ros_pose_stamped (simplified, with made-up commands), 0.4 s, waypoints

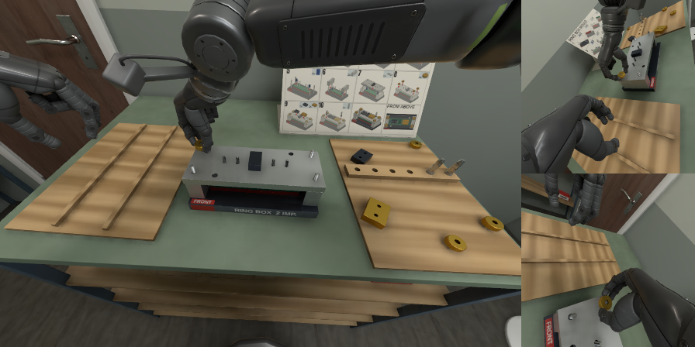R 540 86 101, 0 0 -100, 80 60 0, 21, tips 15 29 124, 24 65 125, 6 65 124, -10 43 56, -22 42 51. L 506 281 150, 1 -1 -100, -60 80 -1, 34, tips 15 -23 124, 24 -71 125, 6 -71 125, -10 -40 66, -22 -39 60. Base. Head -4 30. Camera 228 -5 336, 68 -7 -73, -7 -100 2
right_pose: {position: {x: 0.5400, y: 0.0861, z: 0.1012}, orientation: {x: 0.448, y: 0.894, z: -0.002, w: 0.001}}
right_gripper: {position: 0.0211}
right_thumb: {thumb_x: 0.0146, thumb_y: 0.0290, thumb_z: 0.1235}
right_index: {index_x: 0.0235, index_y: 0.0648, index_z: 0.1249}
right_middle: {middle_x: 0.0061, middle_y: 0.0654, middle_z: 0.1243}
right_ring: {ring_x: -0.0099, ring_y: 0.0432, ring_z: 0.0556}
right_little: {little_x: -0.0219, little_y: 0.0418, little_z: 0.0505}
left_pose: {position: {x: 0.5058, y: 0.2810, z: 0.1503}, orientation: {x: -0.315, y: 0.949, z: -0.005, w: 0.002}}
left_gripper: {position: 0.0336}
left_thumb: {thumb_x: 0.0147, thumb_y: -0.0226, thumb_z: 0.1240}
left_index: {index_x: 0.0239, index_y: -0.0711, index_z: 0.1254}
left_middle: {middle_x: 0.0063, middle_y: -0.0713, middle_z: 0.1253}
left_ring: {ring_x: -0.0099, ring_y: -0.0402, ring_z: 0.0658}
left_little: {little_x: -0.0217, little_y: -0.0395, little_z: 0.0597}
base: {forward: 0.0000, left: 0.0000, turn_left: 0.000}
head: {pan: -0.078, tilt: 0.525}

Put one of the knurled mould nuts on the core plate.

right_pose: {position: {x: 0.5399, y: 0.0862, z: 0.1010}, orientation: {x: 0.448, y: 0.894, z: -0.002, w: 0.001}}
right_gripper: {position: 0.0362}
right_thumb: {thumb_x: 0.0148, thumb_y: 0.0209, thumb_z: 0.1239}
right_index: {index_x: 0.0240, index_y: 0.0731, index_z: 0.1250}
right_middle: {middle_x: 0.0061, middle_y: 0.0733, middle_z: 0.1244}
right_ring: {ring_x: -0.0099, ring_y: 0.0417, ring_z: 0.0586}
right_little: {little_x: -0.0219, little_y: 0.0408, little_z: 0.0525}
left_pose: {position: {x: 0.5060, y: 0.2809, z: 0.1505}, orientation: {x: -0.315, y: 0.949, z: -0.005, w: 0.002}}
left_gripper: {position: 0.0337}
left_thumb: {thumb_x: 0.0145, thumb_y: -0.0226, thumb_z: 0.1242}
left_index: {index_x: 0.0240, index_y: -0.0713, index_z: 0.1255}
left_middle: {middle_x: 0.0063, middle_y: -0.0712, middle_z: 0.1255}
left_ring: {ring_x: -0.0100, ring_y: -0.0403, ring_z: 0.0655}
left_little: {little_x: -0.0215, little_y: -0.0395, little_z: 0.0597}
base: {forward: -0.0001, left: -0.0001, turn_left: 0.000}
head: {pan: -0.076, tilt: 0.525}
